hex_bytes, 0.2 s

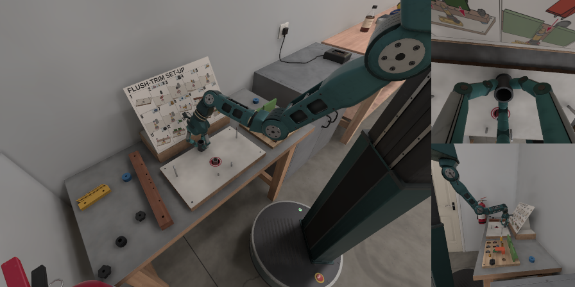R -101 663 632, -1 100 0, 97 1 24, 24, tips 0 -19 151, 18 10 150, -19 11 151. Base. Camera 709, -3 72 69, 100 5 0

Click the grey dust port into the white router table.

8047FB771800800800EEC800800800800800800800800800800800800
